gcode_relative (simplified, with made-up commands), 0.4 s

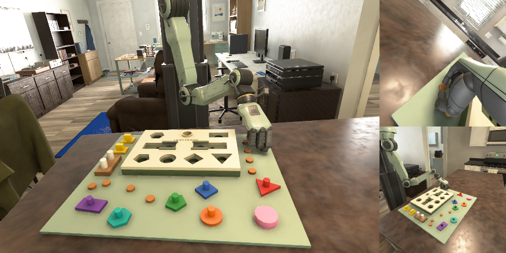R 499 340 6, 3 1 -100, 95 31 3, 8, tips 22 36 128, 24 73 130, 8 52 85, -13 48 75. Base. Camera 1224 211 426, -90 -14 -41, -12 99 -7

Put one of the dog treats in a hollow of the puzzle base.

G91 G1 X2.4 Y-9.8 Z28.5 A0.0 B0.0 C0.0 S5.2
M100 (middle) 0.0 0.9 -2.4
M100 (ring) 0.0 1.0 -1.3
